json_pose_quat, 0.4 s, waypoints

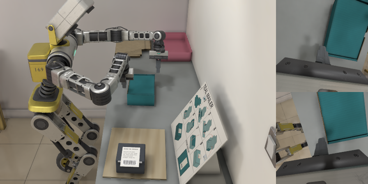R 379 -78 118, 4 32 -95, 99 -11 1, 0. L 586 90 118, -4 -31 -95, -99 10 0, 0. Base. Camera 380 -1558 1001, 4 85 -53, 100 -5 0
{"right": {"position": [0.379, -0.078, 0.118], "rotation": [0.107, -0.734, -0.659, -0.125], "gripper": 0.000}, "left": {"position": [0.586, 0.090, 0.118], "rotation": [0.119, 0.662, -0.733, 0.104], "gripper": 0.000}, "base": [0.000, 0.000, 0.000]}

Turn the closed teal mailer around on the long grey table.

{"right": {"position": [0.379, -0.076, 0.076], "rotation": [0.104, -0.735, -0.660, -0.117]}, "left": {"position": [0.585, 0.095, 0.074], "rotation": [0.116, 0.662, -0.734, 0.104]}}
